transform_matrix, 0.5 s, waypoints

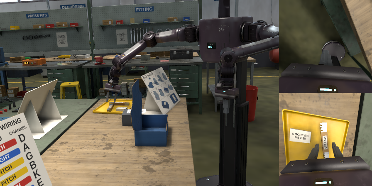R 455 -667 69, 20 -10 -97, 65 -73 21, 44. L 408 214 138, 1 0 -100, 0 -100 0, 0. Base. Camera 1687 895 575, -68 -70 -23, -71 71 -5
right matrix: 0.736 0.646 0.204 0.455 0.672 -0.734 -0.097 -0.667 0.088 0.208 -0.974 0.069; gripper: 0.044
left matrix: 1.000 -0.004 0.006 0.408 -0.004 -1.000 -0.001 0.214 0.006 0.001 -1.000 0.138; gripper: 0.000
base: 0.000 0.000 0.000

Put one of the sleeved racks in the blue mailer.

right matrix: 0.735 0.647 0.204 0.455 0.673 -0.734 -0.096 -0.667 0.087 0.208 -0.974 0.022
left matrix: 1.000 -0.004 0.005 0.408 -0.004 -1.000 -0.001 0.214 0.005 0.000 -1.000 0.138
